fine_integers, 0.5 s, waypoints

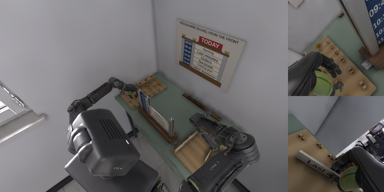R 482 -256 32, -1 -10 -100, -11 -99 10, 2, tips 15 38 124, 24 54 125, 6 55 126, -10 40 59, -21 40 54. L 542 380 67, 0 0 -100, -86 50 0, 16, tips 15 -31 124, 23 -62 126, 6 -62 126, -10 -40 66, -21 -39 59. Base. Camera -9 -232 939, 50 46 -73, 57 -81 -12
48193,-25631,3182,30383,-1609,-88,152,1498,3793,12427,2419,5427,12545,648,5464,12554,-953,4045,5879,-2126,4021,5379,54197,37988,6680,-15658,27219,-18,1623,1485,-3103,12418,2349,-6225,12564,608,-6226,12560,-962,-3993,6609,-2148,-3918,5945,0,0,0

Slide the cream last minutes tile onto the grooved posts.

48057,-23906,10509,30407,-953,-37,0,1697,4993,12027,2284,4869,12347,554,4982,12275,-1050,4194,5578,-2141,4166,5103,54200,37991,6678,-15657,27218,-20,1690,1473,-3087,12420,2346,-6220,12565,606,-6290,12569,-966,-3991,6616,-2104,-3930,5872,-4,-7,-2
